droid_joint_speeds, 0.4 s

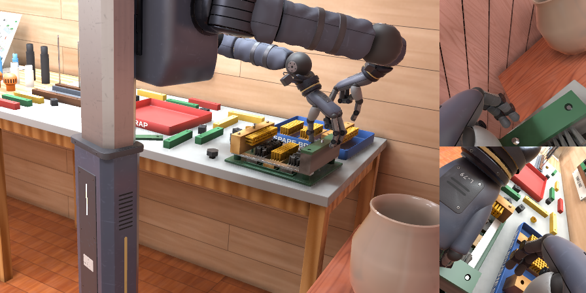R joints 77 41 -89 69 121 -72 -83, 566 -203 152, 0 0 -100, -21 98 0, 46, tips 14 16 124, 24 77 125, 6 77 125, -10 40 66, -22 39 59. L joints 67 -4 -92 76 65 -47 5, 438 -229 103, -1 -1 -100, -20 98 -1, 50, tips 15 -14 124, 24 -79 125, 6 -79 125, -10 -40 66, -21 -39 59. Torso joints 739. Base. Camera -775 -1063 561, 66 68 -32, 73 -68 6

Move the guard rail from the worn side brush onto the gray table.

[0.00, 0.00, 0.00, 0.00, 0.00, 0.00, 0.00, 0.52, 0.000, 0.000, 0.000, 0.000, 0.000, 0.000, 0.000, 0.000, 0.000, 0.000, 0.000, 0.000, 0.000, 0.000, 0.000, 0.00, 0.00, -0.01, 0.00, 0.00, 0.01, 0.00, 0.47, 0.000, 0.000, 0.000, 0.000, 0.000, 0.000, 0.000, 0.000, 0.000, 0.000, 0.000, 0.000, 0.000, 0.000, 0.000, 0.001, 0.000, 0.000, 0.000]
